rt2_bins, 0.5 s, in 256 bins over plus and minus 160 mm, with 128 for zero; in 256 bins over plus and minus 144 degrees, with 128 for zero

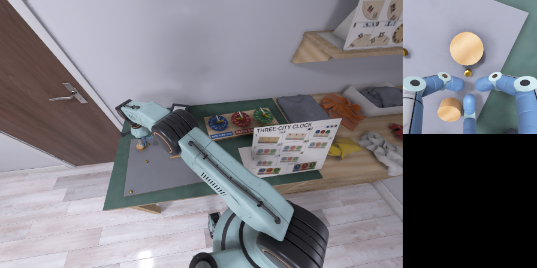R 497 468 51, -1 0 -100, 98 -19 -1, 19, tips 0 -17 133, 15 8 132, -15 9 132. Base. Head -7 56. Camera 40 201 733, 56 -7 -83, -13 -99 0

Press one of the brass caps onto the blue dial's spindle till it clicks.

0 128 129 122 128 128 128 222 128 128 128 128 128 128 128 128 128 128 128 128 128 128
